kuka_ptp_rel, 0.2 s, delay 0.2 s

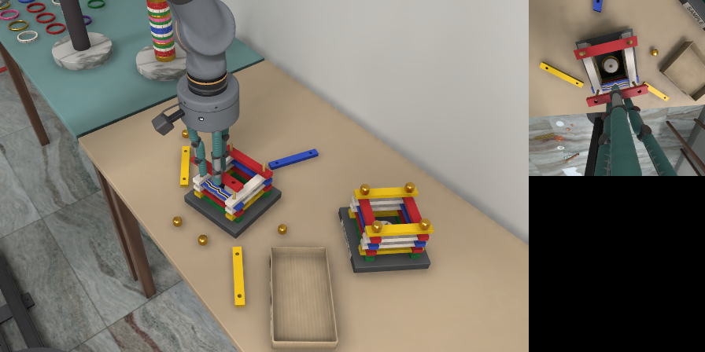R joints 21 -18 52 105 -7 26 -51, 577 -79 132, 0 0 -100, 66 -75 1, 27. Torso joints 864. Camera 256 -592 760, 45 51 -73, 78 -63 4

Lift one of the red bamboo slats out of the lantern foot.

PTP_REL {A1 -1.29, A2 -0.62, A3 -1.85, A4 3.62, A5 0.55, A6 -2.00, A7 5.28}
GRIP(18.5)
